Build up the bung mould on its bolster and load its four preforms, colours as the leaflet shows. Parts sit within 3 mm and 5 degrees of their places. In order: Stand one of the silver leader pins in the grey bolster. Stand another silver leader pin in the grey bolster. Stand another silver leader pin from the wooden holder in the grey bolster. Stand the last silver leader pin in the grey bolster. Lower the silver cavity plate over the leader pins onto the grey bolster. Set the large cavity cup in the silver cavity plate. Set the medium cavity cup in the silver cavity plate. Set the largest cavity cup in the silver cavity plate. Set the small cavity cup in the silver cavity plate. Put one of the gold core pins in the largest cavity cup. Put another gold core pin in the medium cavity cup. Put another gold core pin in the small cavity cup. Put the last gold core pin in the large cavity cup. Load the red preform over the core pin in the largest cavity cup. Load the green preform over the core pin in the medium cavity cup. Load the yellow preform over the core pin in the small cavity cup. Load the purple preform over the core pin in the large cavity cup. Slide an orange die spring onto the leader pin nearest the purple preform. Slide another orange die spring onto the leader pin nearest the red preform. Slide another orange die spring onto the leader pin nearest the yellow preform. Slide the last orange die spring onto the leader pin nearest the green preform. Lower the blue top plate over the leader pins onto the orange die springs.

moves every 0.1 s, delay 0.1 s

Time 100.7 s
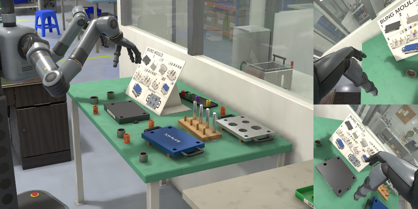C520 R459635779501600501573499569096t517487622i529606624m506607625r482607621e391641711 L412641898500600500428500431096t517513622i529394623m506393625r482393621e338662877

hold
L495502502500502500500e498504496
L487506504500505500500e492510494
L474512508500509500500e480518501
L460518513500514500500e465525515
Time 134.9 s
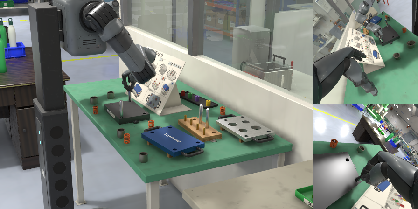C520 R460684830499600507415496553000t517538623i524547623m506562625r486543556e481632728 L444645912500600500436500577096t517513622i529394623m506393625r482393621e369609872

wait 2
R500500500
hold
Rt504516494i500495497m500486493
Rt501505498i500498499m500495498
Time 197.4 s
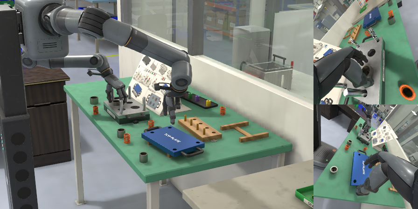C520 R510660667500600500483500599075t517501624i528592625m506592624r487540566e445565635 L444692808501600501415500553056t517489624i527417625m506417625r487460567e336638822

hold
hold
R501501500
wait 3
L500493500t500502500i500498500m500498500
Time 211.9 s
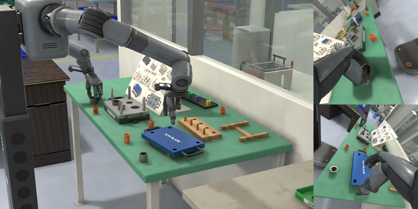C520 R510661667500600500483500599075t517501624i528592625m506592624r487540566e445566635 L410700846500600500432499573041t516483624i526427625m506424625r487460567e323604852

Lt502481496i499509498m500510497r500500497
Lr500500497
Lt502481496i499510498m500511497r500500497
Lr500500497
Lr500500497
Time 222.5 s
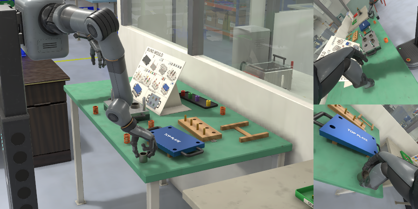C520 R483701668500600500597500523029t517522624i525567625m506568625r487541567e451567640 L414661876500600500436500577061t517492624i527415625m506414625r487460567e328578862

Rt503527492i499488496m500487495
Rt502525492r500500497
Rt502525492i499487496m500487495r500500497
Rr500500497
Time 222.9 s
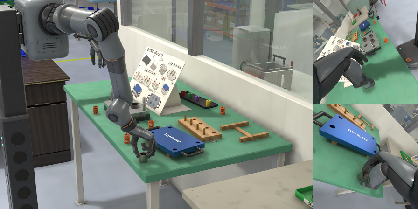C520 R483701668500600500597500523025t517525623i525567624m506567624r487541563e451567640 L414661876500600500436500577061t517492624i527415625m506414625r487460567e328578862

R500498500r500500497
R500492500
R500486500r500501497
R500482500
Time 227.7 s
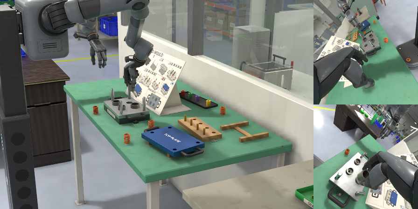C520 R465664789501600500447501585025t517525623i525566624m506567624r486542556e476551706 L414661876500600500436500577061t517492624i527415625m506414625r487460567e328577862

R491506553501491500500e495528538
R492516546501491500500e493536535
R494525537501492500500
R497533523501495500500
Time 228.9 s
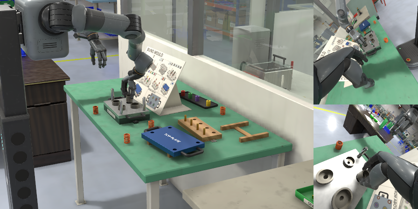C520 R461687815501600500432500573025t517525623i525566624m506567624r486542556e469585731 L414661876500600500436500577061t517492624i527415625m506414625r487460567e328577862

hold
R500500500
R500502500
R500504500499499499500
R500504500
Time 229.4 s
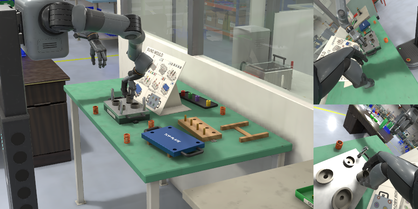C520 R461688815501600500432500573025t517525623i525566624m506567624r486542556e469585731 L414661876500600500436500577061t517492624i527415625m506414625r487460567e328578862

R500505500
R500505500
R500506499
R500499499
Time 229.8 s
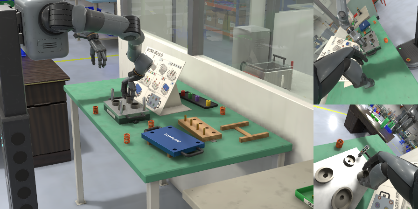C520 R461690816502600499432502573025t517525623i525567624m506567624r486542556e468587732 L413660876500600500436500577061t517492624i527415625m506414625r487460567e328577862

hold
hold
hold
hold
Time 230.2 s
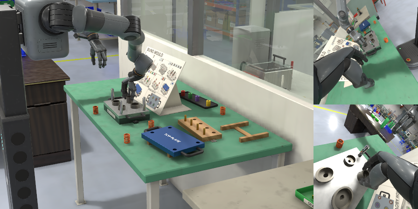C520 R461690815501600499431502573025t517525623i525567624m506567624r486542556e468587732 L414661877500600500436500577061t517492624i527415625m506414625r487460567e328578862

hold
R500498500
R500496500t502525492
R500494500
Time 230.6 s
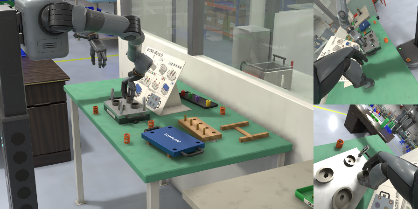C520 R461689815501600499431501573025t517525623i525567624m506567624r486542556e468586732 L414661876500600500436500577061t517492624i527415625m506414625r487460567e328578862

R500494500
R500495500
hold
hold
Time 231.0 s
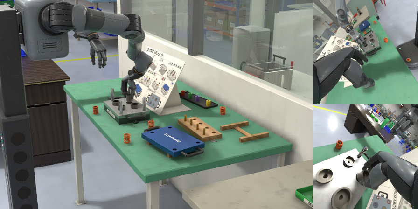C520 R461687815502600499431501573025t517525623i525566624m506567624r486542556e469585731 L414661876500600500436500577061t517492624i527415625m506414625r487460567e328578862

R500499500
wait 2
R499500499501500500500
R499502499503500501500
R500504499504500502500
R501505499
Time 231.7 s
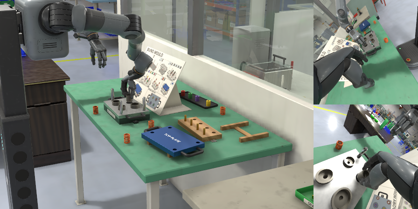C520 R461688815501600501431500573025t517525623i525566624m506567624r486542556e469586730 L414661877500600500436500577061t517492624i527415625m506414625r487460567e328578862

R500505499
R499504500
R499504500
R500505500
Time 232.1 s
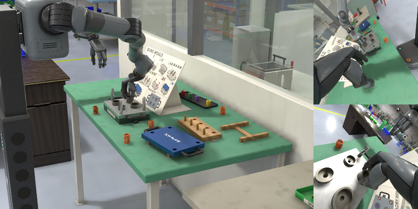C520 R461690815500600503431497573025t517526623i525566624m506568624r486542556e469588729 L414661876500600500436500577061t517492624i527415625m506414625r487460567e328578862

R500505500
R500504500
R500504500t501524492
R500504499
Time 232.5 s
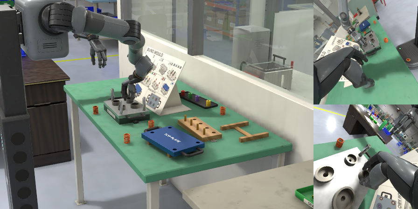C520 R461692815500600503431497573025t517526623i525566624m506567624r486542556e468591730 L414661876500600500436500577061t517492624i527415625m506414625r487460567e328578862

R500503499
hold
hold
hold
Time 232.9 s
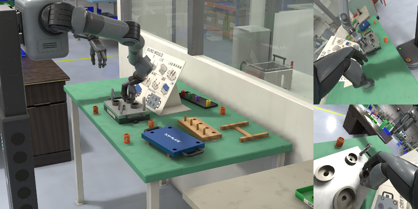C520 R461693815500600503431497573025t516525623i525566624m506568624r486542556e467592730 L414661876500600500436500577061t517492624i527415625m506414625r487460567e328577862

hold
Rt502513497i500494499m500493498
R500499500t500501500i500499500m500499500
Rt500499500i500501500m500501500
Rt500499500i500501500m500501500
Rt500499500i500502500m500502500
Rt500498500i500503500m500503500
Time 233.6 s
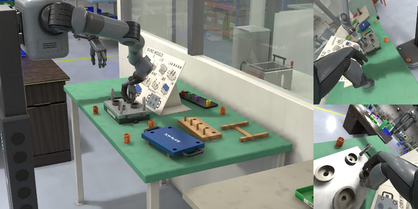C520 R461693815500600503431497573030t516523623i525568625m506570625r486542556e467592730 L414661876500600500436500577061t517492624i527415625m506414625r487460567e328578862

Rt500492500i501509500m500508500r500499504
Rt501491500i501509500m500508500r500498506
Rt501494500r500498507
Ri500503500r500499506
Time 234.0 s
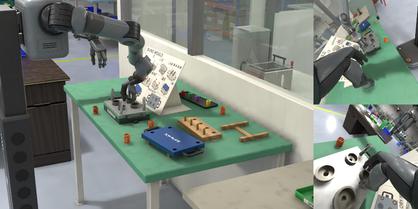C520 R461693815500600503431497573045t516515623i526577625m506578625r487541561e467592730 L414661876500600500436500577061t517492624i527415625m506414625r487460567e328578862

R500498500r500500504
R500492500i500501500
R501485499r500500501e505484499
R501473499r500500501
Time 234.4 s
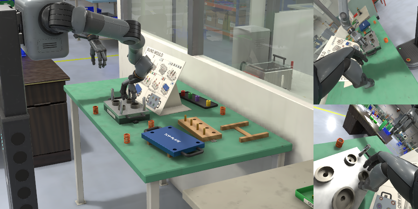C520 R461691815500600503431497573048t516514623i526579625m506579625r487540566e468590729 L414661876500600500436500577061t517492624i527415625m506414625r487460567e328578862

R501462499
R506458495
R512460491500501500500e510467487
R520470486500507500500e509470484
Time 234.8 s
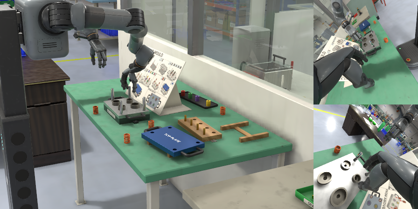C520 R463675814500600504432497573048t516514623i526579625m506579625r487540567e472578726 L414661877500600500436500577061t517492624i527415625m506414625r487460567e328578862

R526483482499513501500
R532496477499516501500
R538504473499517500500
R541509471499517500500e505497478
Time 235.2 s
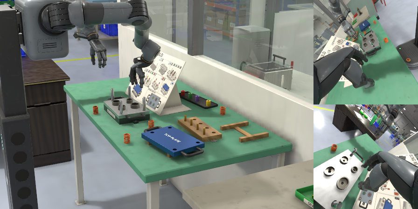C520 R475669806500600503447498585048t516514623i526579625m506579625r487540567e476568718 L414661876500600500436500577061t517492624i527415625m506414625r487460567e328578862

R542511471499517500500e504500480
R542512471499518500500e502501480
R542512470499518500500e503503482
R542511470500517500500e502504483
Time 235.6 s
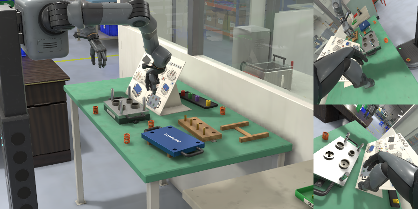C520 R493674793501600502471499596048t516514623i526579625m506579625r487540567e478568708 L414661876500600500436500577061t517492624i527415625m506414625r487460567e328577862

R542511470500517500500e502508481
R543511470499517500500e501511481
R543511470499517500500e500511484
R542510471500517500500e500510491
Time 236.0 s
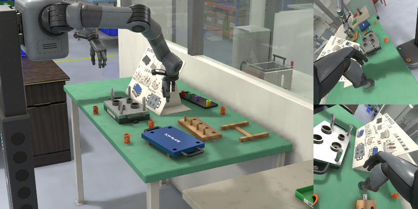C520 R511678780500600501496499600048t516514623i526579625m506579625r487540567e479572700 L414661876500600500436500577061t517492624i527415625m506414625r487460567e328578862

R541512471499517500500e499511493
R538512474499517500500e499512496
R532512478500515500500e499512499
R519511487500510499500e499509501
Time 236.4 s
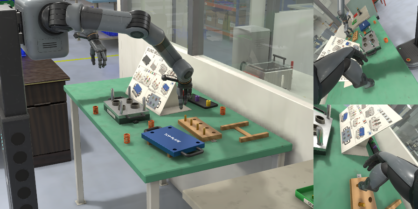C520 R528684768500600500521500598048t516514623i526579625m506579625r487540567e478577697 L414661876500600500436500577061t517492624i527415625m506414625r487460567e328577862

R507510494499506499500e500506504
R501505499e500501504
R500501501500501500500e500500502
R500500501e500500502
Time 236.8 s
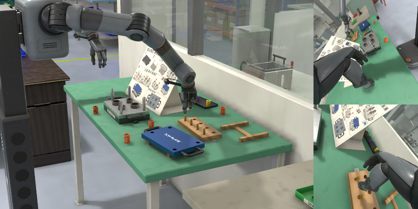C520 R532687766500600500529500596048t516514623i526579625m506579625r487540567e478580698 L414661876500600500436500577061t517492624i527415625m506414625r487460567e328577862

hold
hold
hold
Re499504493
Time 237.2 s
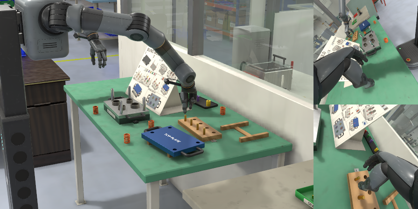C520 R532687766500600500529500596048t516514623i526579625m506579625r487540567e478580698 L414661876500600500436500577061t517492624i527415625m506414625r487460567e328577862

Re498508487
Re498512486
Re497514485
Re496517485
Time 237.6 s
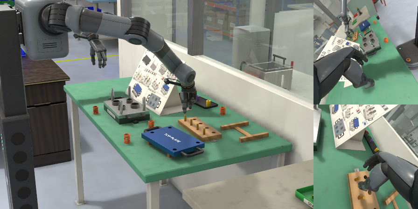C520 R532687766500600500529500596048t516514623i526579625m506579625r487540567e478583694 L414661876500600500436500577061t517492624i527415625m506414625r487460567e328578862

Re495518486
Re493520486
Re492523487
Re490524488
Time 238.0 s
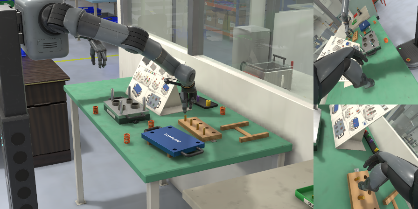C520 R532687766500600500529500596048t516514623i526579625m506579625r487540567e475590688 L414661876500600500436500577061t517492624i527415625m506414625r487460567e328577862

Re489525490
Re488526493
Re487526496
Re488522498
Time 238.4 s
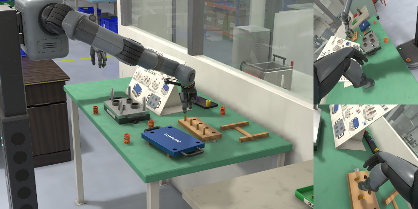C520 R532687766500600500529500596048t516514623i526579625m506579625r487540567e471601684 L414661876500600500436500577061t517492624i527415625m506414625r487460567e328578862

hold
hold
hold
R499503499t500504500i500497500m500496499
R499508498t500505500i500495500m500494499
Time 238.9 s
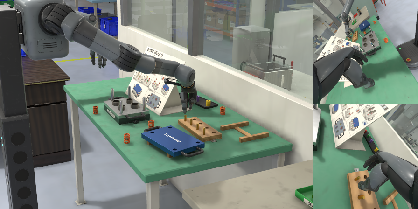C520 R532687766500600500529500596048t516514623i526579625m506579625r487540567e468607683 L414661876500600500436500577061t517492624i527415625m506414625r487460567e328577862

R499515497501500499500t500505500m500495500
R499519498t500504500i500495500m500496500
R499517498t500504500i500495500m500496500
R500510500t500504500i500495500m500495500
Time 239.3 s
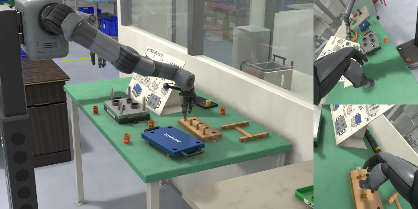C520 R532693765501600501529499596037t516519623i526574625m506573624r487540567e467609685 L414661876500600500436500577061t517492624i527415625m506414625r487460567e328577862

R500504500t500504500i500495500m500495500
Rt500504500i500495500m500495500
Rt500504500i500495500m500495500
Rt500504500i500495500m500495500
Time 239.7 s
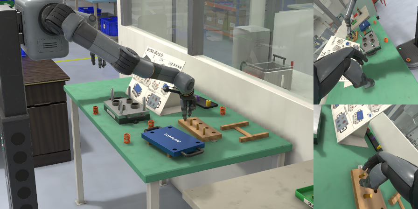C520 R531695765501600501529499596027t517524623i525567625m506567624r487540567e466611686 L414661876500600500436500577061t517492624i527415625m506414625r487460567e328577862

Rt500504500i500495500m500495500
Rt500504500i500495500m500495500
Rt500504500i500495500m500495500
Rt500505500i500495500m500495500
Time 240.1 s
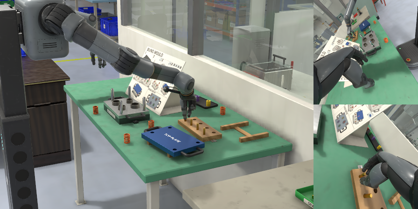C520 R531695765501600501529499596016t517529624i525561625m506561624r487540567e466611686 L414661876500600500436500577061t517492624i527415625m506414625r487460567e328577862

Rt500505500i500495500m500495500
Rt500505500i499495500m500495500
Rt500505500i499494500m500495500
Rt501503499i500498499m500499499
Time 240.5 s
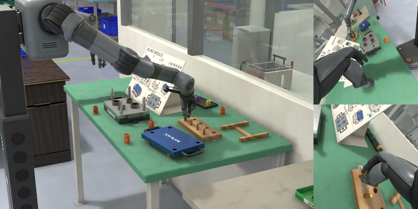C520 R531695765501600501529499596005t516534624i524556625m506555625r487540567e466611686 L414661876500600500436500577061t517492624i527415625m506414625r487460567e328577862

Rt501507497i500496497m500499498r500500498
Rt502512496i500494497m500498498r500500497
Rt502511496
Rt502509497i499492497m500498499r500500497
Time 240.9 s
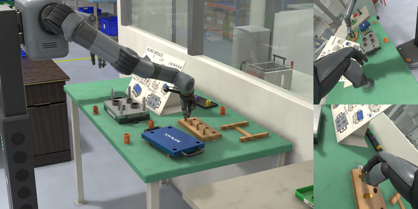C520 R531695765501600501529499596001t516536623i524556625m506552623r487540565e466611686 L414661876500600500436500577061t517492624i527415625m506414625r487460567e328577862

Rt502508498i499490497m500498500r500500497
Rr500500497
R500499500m500499500r500500497
R501493499
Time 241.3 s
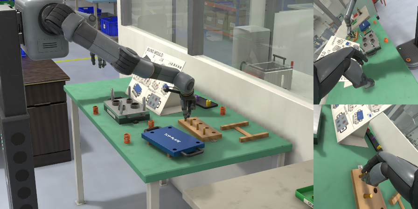C520 R531695765501600501529499596000t516537623i524556625m506549623r487540561e466611686 L414661876500600500436500577061t517492624i527415625m506414625r487460567e328577862

R500484500t503510497m500499499r500501497
R498470501
R493459503
R484457509i499490496m500499500r500501499
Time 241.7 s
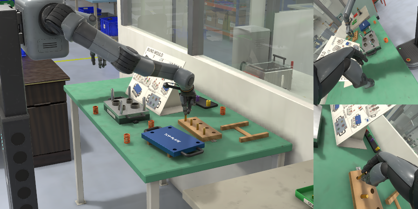C520 R531689765501600501529499596000t516537623i524556625m506549622r487541558e467608682 L414661876500600500436500577061t517492624i527415625m506414625r487460567e328577862

R472463515
R462473520
R456482524
R453487526
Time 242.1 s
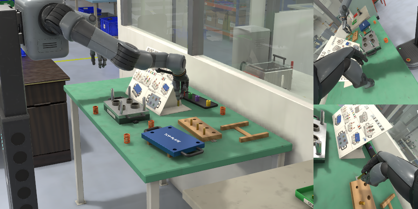C520 R520673771501600501529499596000t516537623i524556625m506548622r487542557e467603674 L414661876500600500436500577061t517492624i527415625m506414625r487460567e328578862

R452489526
R452488526
R452488526
R452489526
